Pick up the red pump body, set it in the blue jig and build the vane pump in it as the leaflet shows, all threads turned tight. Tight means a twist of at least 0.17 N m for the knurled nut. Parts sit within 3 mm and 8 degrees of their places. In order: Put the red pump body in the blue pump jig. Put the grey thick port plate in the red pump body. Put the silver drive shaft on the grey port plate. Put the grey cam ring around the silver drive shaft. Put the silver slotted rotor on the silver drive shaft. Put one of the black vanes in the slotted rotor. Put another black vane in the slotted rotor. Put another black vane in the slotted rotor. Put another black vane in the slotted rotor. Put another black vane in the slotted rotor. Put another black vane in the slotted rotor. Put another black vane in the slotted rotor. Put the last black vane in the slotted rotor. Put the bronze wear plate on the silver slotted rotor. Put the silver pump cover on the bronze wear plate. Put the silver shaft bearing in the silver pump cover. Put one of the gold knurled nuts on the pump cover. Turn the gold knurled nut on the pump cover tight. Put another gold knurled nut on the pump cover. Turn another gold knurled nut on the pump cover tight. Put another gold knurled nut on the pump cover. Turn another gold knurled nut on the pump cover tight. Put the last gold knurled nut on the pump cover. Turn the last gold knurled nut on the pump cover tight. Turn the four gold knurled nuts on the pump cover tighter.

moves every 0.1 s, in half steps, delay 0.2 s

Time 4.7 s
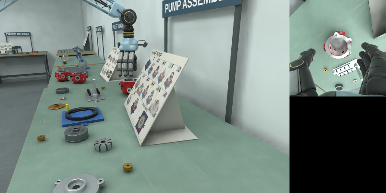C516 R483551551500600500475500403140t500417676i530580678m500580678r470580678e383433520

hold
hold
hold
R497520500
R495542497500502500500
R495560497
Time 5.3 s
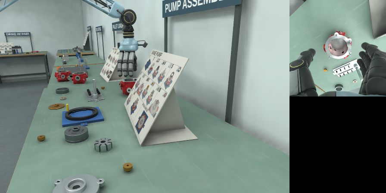C516 R483551551500600500476500403140t500417676i530580678m500580678r470580678e383433520

R499560499
R499550499
R501536499
R501516499
hold
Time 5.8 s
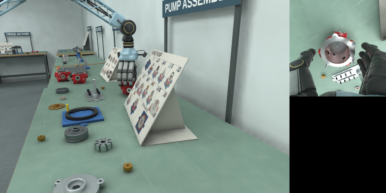C516 R482565551500600500475500403140t500417676i530580678m500580678r470580678e386438522

R500500500
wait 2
Rt500505500i500497500m500497500r500497500
R500500500500498500500t500506500i500495500m500495500r500495500
Ri500495500m500495500r500495500
R500500500500502500500t500503500i500495500m500495500r500495500
Ri500495500m500495500r500495500
Rt500501500i500495500m500495500r500495500
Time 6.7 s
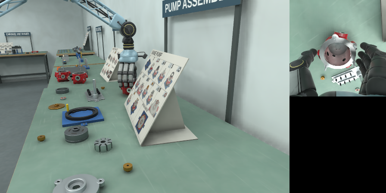C516 R482566551500600500476500403130t500422676i530576678m500576678r470576678e386439522

Rt500502500i500495500m500495500r500495500
Rt500503500i500495500m500495500r500495500
Rt500504500i500495500m500495500r500495500
Rt500504500i500495500m500495500r500495500
Rt500504500i500495500m500495500r500495500
Rt500504500i500495500m500495500r500495500
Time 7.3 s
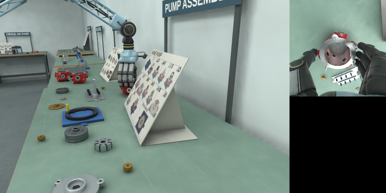C516 R482566551500600500474500403118t500426676i530568678m500568678r470568678e386439522

Rt500499500i500495500m500495500r500495500
Ri500495500m500495500r500499500
Ri500495500m500495500
Ri500495500m500500501
Ri500495500m500501500
Ri500495500
Rt500515500i500495500m500494500r500494500
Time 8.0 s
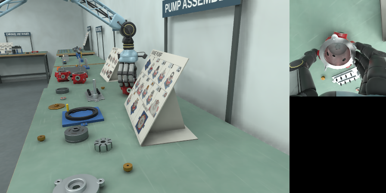C516 R482566551500600500474500403112t500427676i530557678m500562678r470563678e386439522

Rt500527500i500490500m500488500r500488500
Rt500536499i500484500m500483500r500483501
Rt500533499i500483499r500484500
Rt500533498i500481499m500481499r500482500
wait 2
R500498497
R500488497
R500476497
R501460499
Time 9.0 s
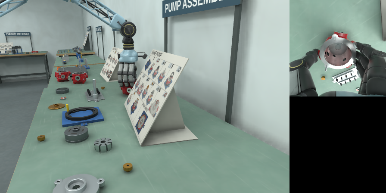C516 R482566551500600500474500403106t500431676i530557678m500560678r470561678e386439522

R500450500
R499452501
hold
hold
hold
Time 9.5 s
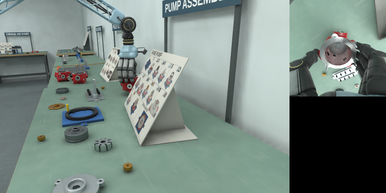C516 R482559551500600500474500403105t500432675i530555678m500560678r470560678e384436521

hold
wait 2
R499490499
hold
hold
R499492499
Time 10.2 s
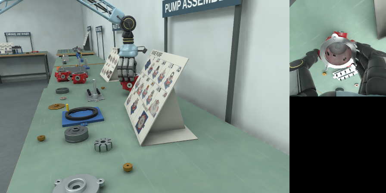C516 R482559551500600500474500403105t500432675i530555678m500560678r470560678e384435521

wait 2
R493478490500498500500
R487466477500492500500
R474456453499478499500
R465458434499464499500
R463464426500450500500
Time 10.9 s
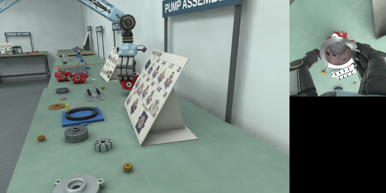C516 R481556549500600500477500403105t500432675i530555678m500560678r470560678e383433519

R463470426499440501500
R463476429499436501500
R463480431499436501500
R463480429500436500500
R464480427500436500500
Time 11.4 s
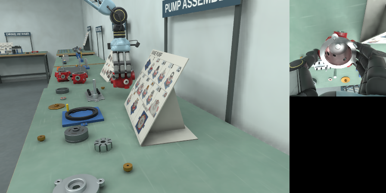C516 R472550532500600500521500402105t500432675i530555678m500560678r470560678e378418506

R463482429500436500500
R463482429499436501500
R463486429497436500500
R463486429499436499500
R463486429500436500500
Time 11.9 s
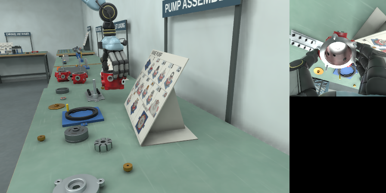C516 R463547515500600501571500430105t500432675i530555678m500560678r470560678e374407490

R462486427499436501500
R463488429499436501500
R461490430500436500500
R463490429500436500500
R463492426500436500500
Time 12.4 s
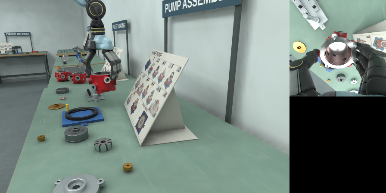C516 R453546497501600500598499480105t500432675i530555678m500560678r470560678e369399476

R463492429500436500500
R463494429500438500500
R462496424497442500500
R460500423497448500500
R464504433499464501500
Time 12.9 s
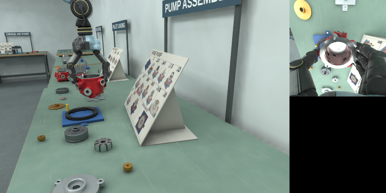C516 R444546479501600502593499537105t500432675i530555678m500560678r470560678e363394462

R472506447501480501500
R485506471500492500500
R492502485
R496498496
hold
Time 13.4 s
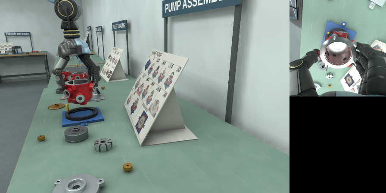C516 R436548464501600502579499562105t500432675i530555678m500560678r470560678e360392454

hold
hold
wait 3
R498500504500498500500
R500510508
R500520508500498500500
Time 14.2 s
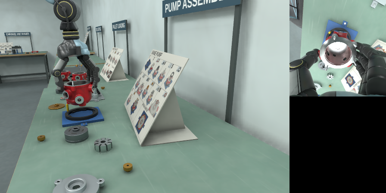C516 R436549463500600501579499562105t500432675i530555678m500560678r470560678e360392454

R500526503
R499532499
R499532499
R499524501
R500514500t500534499r500485499
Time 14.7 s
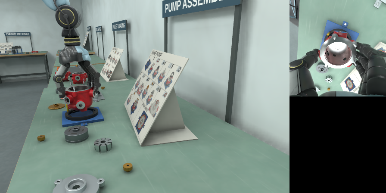C516 R436556465500600501578499562105t500432675i530555678m500560678r470560678e365395455

R500510500
R499510499
R500504500
hold
hold
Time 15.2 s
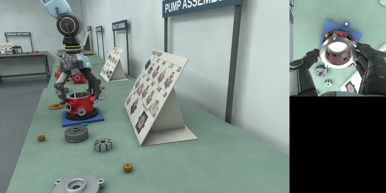C516 R436563465500600501578499562105t500432676i530555678m500560678r470560678e370398455

R499502501t500525500i500488499m500486500r500489500
Rt500509501i500496500m500495500r500496500
Rt500499500i500501500m500501500r500501500
hold
Rt500499500r500501500
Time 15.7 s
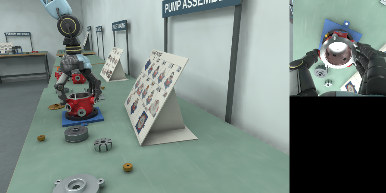C516 R436563465500600501578500563107t500431675i530556678m500561678r470560678e371398456

R497500500501498499500i500501500m500501500
Rt500498500i500503500m500503500r500503500
Rt500495500i500509500m500507500r500507500
R500500500t500494500i500516500m500510500r500511500
Rt500493500i500515500m500511500r500513500
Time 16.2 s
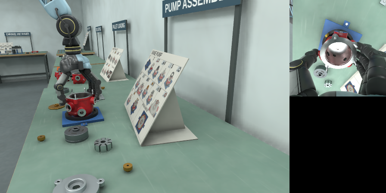C516 R435563465501600501578499563112t500429675i530559678m500564678r470564678e370398455

Rt500492500i500513500m500510500r500511500
Ri500509500m500509500r500509500
Rt500495501m500505500r500504500
hold
Rt500498500
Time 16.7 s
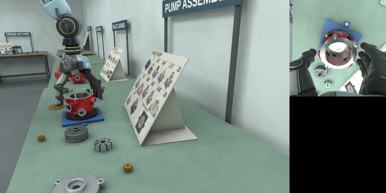C516 R436563465501600502578499563137t500419675i530579678m500579678r470580678e370398455

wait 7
Ri500503499m500501500r500502499
Rt500497500i500514496m500503500r500514496
Rt500493501i500528490m500507501r500528490
Rt500492501i500535484m500508500r500536483
Rt500493500i500527485m500506500r500528485
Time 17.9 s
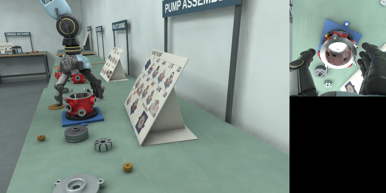C516 R436563465501600502578499563142t500417676i530584677m500582678r470584677e371398455

Ri500516490
Ri500509493m500501500r500507495
Ri500505496r500504496
Ri500502498r500503497
R500486500t500504500m500496500
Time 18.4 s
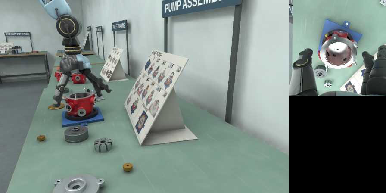C516 R436563465501600502578499563152t500407676i530623659m500590678r470621660e370398455

R500462500t500507500m500493500
R512446489500502500500t500510500m500490500
R533450474500506500500t500511500m500490500
R554470444500514500500t500510500m500490500
R567492410499526501500t500508500m500490500
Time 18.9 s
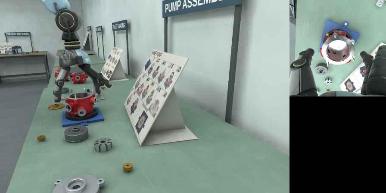C516 R436557464501600501578498563146t500414676i530622659m500583678r470624657e366395454

R562508380499534501500t500507499m500489499
R546522365499538501500t500506499m500489499
R516536362500536500500t500506500m500489500
R489550368499536499500t500507500m500489500
R474556389499530499500t500508500m500494501
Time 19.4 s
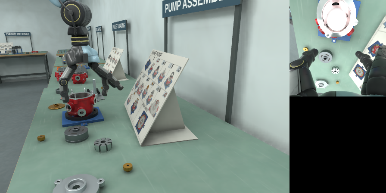C516 R450555441500600501590500544117t500427676i530622659m500567678r470624657e373399447

R472556423499522499500t500509500m500495500
R478544458t500509500
R490530482497504500500t500499500
R496514496t500503500i500501499m500489500r500498502
Rt500499500i500503497m500499500r500501500
